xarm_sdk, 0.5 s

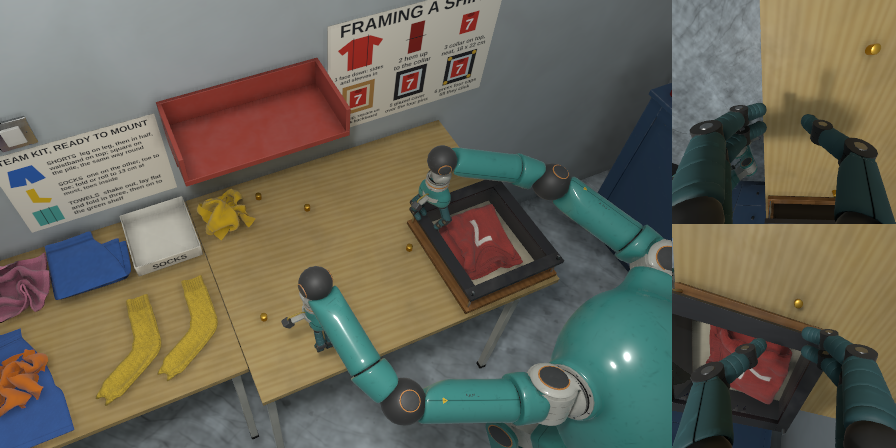R 614 19 156, -1 1 -100, 100 3 -1, 38, tips 0 -28 146, 12 28 147, -12 27 147. L 575 472 155, 0 0 -100, 94 -34 0, 38, tips 0 28 146, 12 -27 147, -12 -27 147. Base. Camera 88 899 1491, 42 -41 -81, -69 -72 1
right.set_servo_cartesian([613.7, 18.8, 156.4, -179.3, -0.7, 91.7])
right.set_gripper_position(259)
right.move_thumb(0.0, -28.2, 145.9)
right.move_index(11.5, 27.6, 146.9)
right.move_middle(-11.5, 27.2, 146.9)
left.set_servo_cartesian([575.2, 471.7, 155.3, -179.8, 0.1, 70.0])
left.set_gripper_position(257)
left.move_thumb(0.0, 27.9, 145.5)
left.move_index(11.5, -27.3, 146.7)
left.move_middle(-11.5, -27.4, 146.7)
base.move(0.0, 0.0, 0.0)

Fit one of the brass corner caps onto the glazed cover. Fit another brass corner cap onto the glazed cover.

right.set_servo_cartesian([614.0, 18.7, 156.1, -179.3, -0.7, 91.7])
right.move_thumb(0.0, -28.1, 145.9)
right.move_index(11.5, 27.5, 147.0)
right.move_middle(-11.5, 27.1, 147.0)
left.set_servo_cartesian([575.6, 471.7, 155.0, -179.9, 0.1, 70.0])
left.move_thumb(0.0, 27.8, 145.6)
left.move_index(11.5, -27.1, 146.7)
left.move_middle(-11.5, -28.0, 146.8)
base.move(11.5, 79.9, -6.3)
